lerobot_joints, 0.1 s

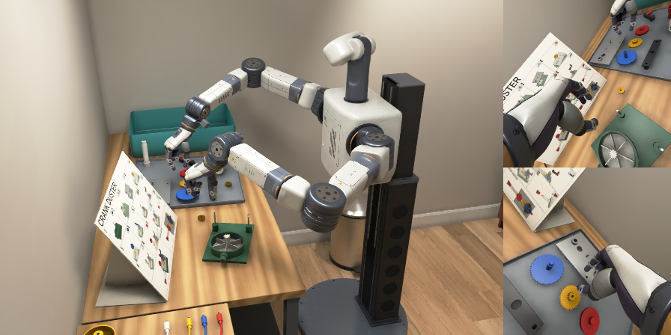R joints 109 49 -115 94 85 -44 33, 638 -217 102, -2 6 -100, 95 30 0, 17, tips 15 24 125, 15 68 125, 6 44 74, -10 40 66, -22 39 60. L joints 86 47 -72 101 85 -68 16, 581 138 172, -4 -7 -100, -78 62 -1, 41, tips 15 -18 124, 24 -75 125, 6 -74 125, -10 -40 65, -22 -40 58. Torso joints 609. Base. Camera 677 1453 926, -16 -88 -45, -98 20 -2
{"right_j1.pos": 108.6, "right_j2.pos": 48.6, "right_j3.pos": -115.5, "right_j4.pos": 93.9, "right_j5.pos": 85.5, "right_j6.pos": -43.8, "right_j7.pos": 33.2, "right_grip.pos": 18, "right_thumb_x.pos": 15.2, "right_thumb_y.pos": 23.9, "right_thumb_z.pos": 124.6, "right_index_x.pos": 15.3, "right_index_y.pos": 68.0, "right_index_z.pos": 125.4, "right_middle_x.pos": 6.1, "right_middle_y.pos": 43.6, "right_middle_z.pos": 74.0, "right_ring_x.pos": -9.9, "right_ring_y.pos": 40.0, "right_ring_z.pos": 66.0, "right_little_x.pos": -21.5, "right_little_y.pos": 38.7, "right_little_z.pos": 59.6, "left_j1.pos": 86.1, "left_j2.pos": 47.2, "left_j3.pos": -71.9, "left_j4.pos": 100.5, "left_j5.pos": 84.5, "left_j6.pos": -68.1, "left_j7.pos": 16.5, "left_grip.pos": 43, "left_thumb_x.pos": 15.2, "left_thumb_y.pos": -18.2, "left_thumb_z.pos": 124.0, "left_index_x.pos": 24.0, "left_index_y.pos": -74.8, "left_index_z.pos": 124.9, "left_middle_x.pos": 5.8, "left_middle_y.pos": -74.4, "left_middle_z.pos": 125.3, "left_ring_x.pos": -9.6, "left_ring_y.pos": -39.7, "left_ring_z.pos": 64.5, "left_little_x.pos": -21.7, "left_little_y.pos": -39.7, "left_little_z.pos": 58.5, "t1.pos": 609.1, "forward.pos": 0.0, "left.pos": 0.0, "turn_left.pos": 0.0}

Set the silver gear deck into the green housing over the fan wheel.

{"right_j1.pos": 106.0, "right_j2.pos": 47.2, "right_j3.pos": -115.5, "right_j4.pos": 85.7, "right_j5.pos": 85.0, "right_j6.pos": -43.0, "right_j7.pos": 35.4, "right_grip.pos": 9, "right_thumb_x.pos": 15.2, "right_thumb_y.pos": 27.9, "right_thumb_z.pos": 123.6, "right_index_x.pos": 15.3, "right_index_y.pos": 65.0, "right_index_z.pos": 124.4, "right_middle_x.pos": 6.1, "right_middle_y.pos": 43.6, "right_middle_z.pos": 75.0, "right_ring_x.pos": -9.9, "right_ring_y.pos": 41.0, "right_ring_z.pos": 66.0, "right_little_x.pos": -20.5, "right_little_y.pos": 38.7, "right_little_z.pos": 59.6, "left_j1.pos": 87.4, "left_j2.pos": 38.5, "left_j3.pos": -73.0, "left_j4.pos": 93.7, "left_j5.pos": 80.9, "left_j6.pos": -68.3, "left_j7.pos": 18.7, "left_grip.pos": 43, "left_thumb_x.pos": 15.4, "left_thumb_y.pos": -18.3, "left_thumb_z.pos": 124.0, "left_index_x.pos": 24.0, "left_index_y.pos": -74.4, "left_index_z.pos": 124.9, "left_middle_x.pos": 5.8, "left_middle_y.pos": -74.3, "left_middle_z.pos": 125.3, "left_ring_x.pos": -10.4, "left_ring_y.pos": -40.5, "left_ring_z.pos": 66.4, "left_little_x.pos": -21.0, "left_little_y.pos": -39.0, "left_little_z.pos": 59.8, "t1.pos": 609.4, "forward.pos": 0.0, "left.pos": 0.0, "turn_left.pos": 0.0}
